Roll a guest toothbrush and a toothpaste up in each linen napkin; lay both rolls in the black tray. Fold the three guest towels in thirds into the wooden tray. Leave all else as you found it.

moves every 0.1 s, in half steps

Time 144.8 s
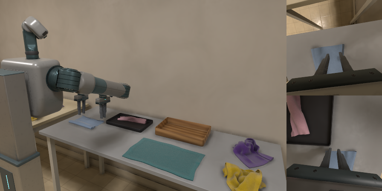C517 R416669652497600494446493416024e465591585 L362672680496600493548508587041e289571665

R534494414506500496500 L525502383506500496500
R534496414508500497500 L526502381506500496507
R530496419508500497500 L525502387506500496500
R526496429505500498503 L523502397506502496507
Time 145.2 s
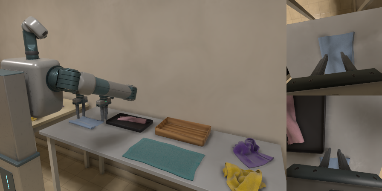C517 R421669639499600498446498416027e477592575 L366673661498600497548503587055e290571665

R518496443503500497500 L517502419
R514498458 L513502441503500497500
R506498474 L505500465
hold
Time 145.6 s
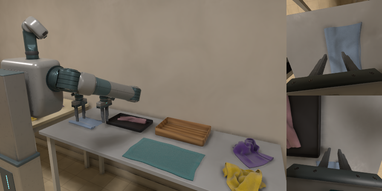C517 R424668631500600500446500416030e482592570 L369673650500600500549500587062e292573665

R500498494500500500500
hold
hold
hold
L501502496
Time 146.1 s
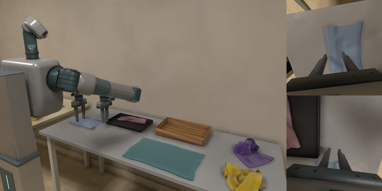C517 R424668630500600500446500416030e483592569 L369673650500600500549500587062e292573665

L501508496
L502516494
L502522494
L502528494
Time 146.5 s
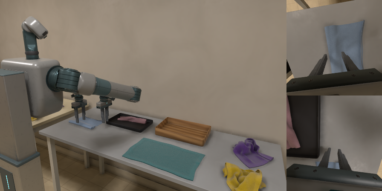C517 R424668631500600500446500416030e483592569 L369676649500600500549500587062e292574664

L502530494
L502532494
L502530494e516516498
L502524494
